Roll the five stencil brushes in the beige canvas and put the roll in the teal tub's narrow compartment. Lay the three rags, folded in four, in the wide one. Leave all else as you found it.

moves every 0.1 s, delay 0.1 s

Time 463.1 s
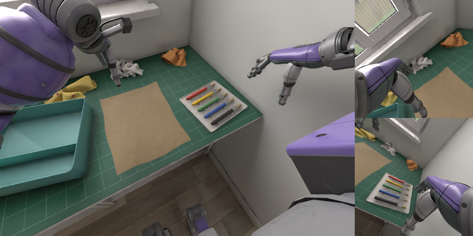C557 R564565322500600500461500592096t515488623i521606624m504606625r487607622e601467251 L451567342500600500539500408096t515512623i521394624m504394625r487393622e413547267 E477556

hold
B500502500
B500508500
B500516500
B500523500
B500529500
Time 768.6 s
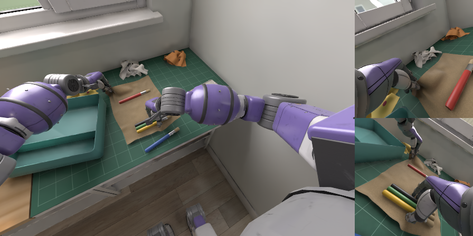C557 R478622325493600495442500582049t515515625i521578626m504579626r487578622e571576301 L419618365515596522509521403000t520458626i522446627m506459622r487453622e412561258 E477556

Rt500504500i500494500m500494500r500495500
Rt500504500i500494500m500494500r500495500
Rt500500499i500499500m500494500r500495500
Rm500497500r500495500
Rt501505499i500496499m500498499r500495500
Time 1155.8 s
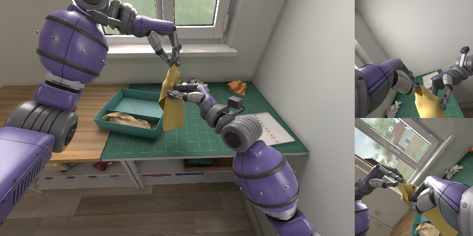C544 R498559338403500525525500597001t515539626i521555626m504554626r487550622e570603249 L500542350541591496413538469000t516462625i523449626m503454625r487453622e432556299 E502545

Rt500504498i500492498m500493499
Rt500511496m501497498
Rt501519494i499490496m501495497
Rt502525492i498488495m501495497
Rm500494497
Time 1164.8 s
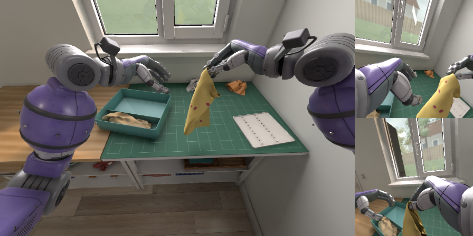C544 R525544341424562518498469595000t515540626i521554627m503552626r487547621e605567266 L493555343577563509501513401051t515486624i521421625m504421625r487420622e423585277 E502545

R502497500 L494510501494499488500
R502497500500499502500 L493511501494499488500
R502498500 L493510501495499489500
R502498500499500502500 L495508500496499491500
L497505500497500494500
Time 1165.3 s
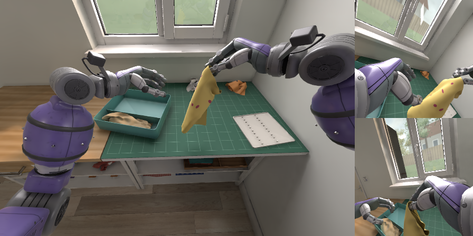C544 R525543341421559517497469595000t515540626i521554627m503552626r487547621e605567265 L490559343589546505504503400051t515486624i521421625m504421625r487420622e424592269 E502545

R501499500500500501500 L499502500498500497500
hold
L500501500
hold
hold
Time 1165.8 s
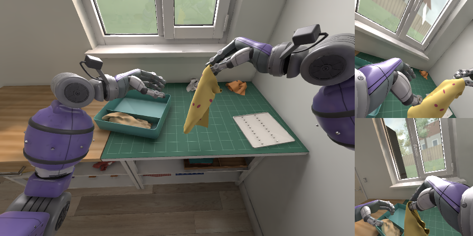C544 R526542341421558517498469595000t515540626i521554627m503552626r487547621e606567265 L490560343590543504505500400051t515486624i521421625m504421625r487420622e424593267 E502545

hold
hold
hold
hold
hold
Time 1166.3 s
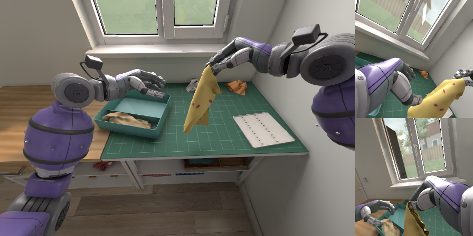C544 R526542341421558517498469595000t515540626i521554627m503552626r487547621e606567265 L490560343590543504505500400051t515486624i521421625m504421625r487420622e424593267 E502545

hold
hold
hold
hold
hold
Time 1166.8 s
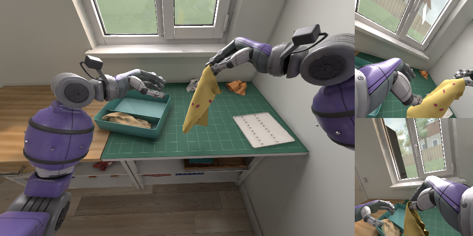C544 R526542341421558517498469595000t515540626i521554627m503552626r487547621e605567265 L490560343590543504505500400051t515486624i521421625m504421625r487420622e424593267 E502545

hold
hold
hold
hold
hold
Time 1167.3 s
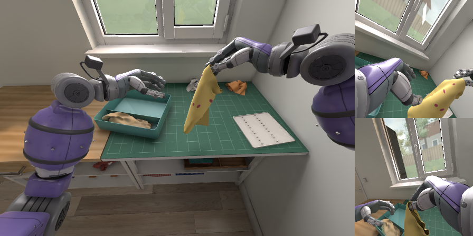C544 R526542341421558517498469595000t515540626i521554627m503552626r487547621e605567265 L490560343590543504505500400051t515486624i521421625m504421625r487420622e424593267 E502545

hold
hold
hold
hold
hold
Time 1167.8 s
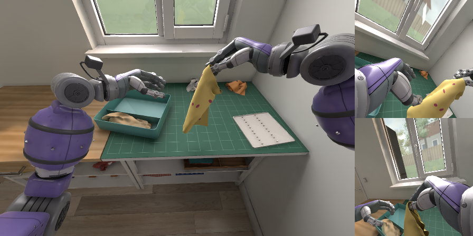C544 R526542341421558517498469595000t515540626i521554627m503552626r487547621e605567265 L490560343590543504505500400051t515486624i521421625m504421625r487420622e424593267 E502545

hold
hold
hold
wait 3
R499501501499501497500
R499502501499503494500
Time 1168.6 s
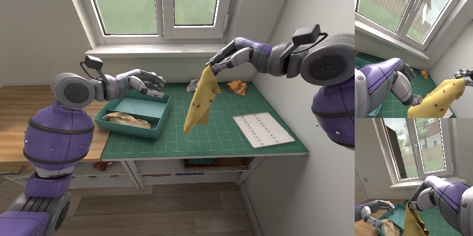C544 R526542341421558517498469595000t515540626i521554627m503552626r487547621e605567265 L490560343590543504505500400051t515486624i521421625m504421625r487420622e424593267 E502545

R499502502498506490500
R498502503498507488500
R498502503498508486500
R498503503497508486500
R498503503497509486500
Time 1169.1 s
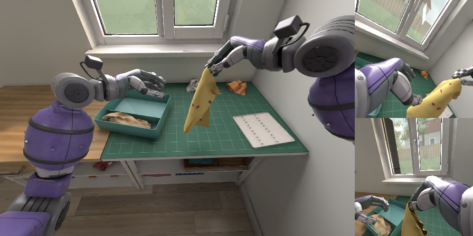C544 R526544343434572522502473596000t515540626i521554627m503552626r487547621e604563270 L490560343590543504505500400051t515486624i521421625m504421625r487420622e424593267 E502545

R498504503497508486500
R498504503497508485500
R498503503497508486500
R497503503497508486500
R498504504497508486500
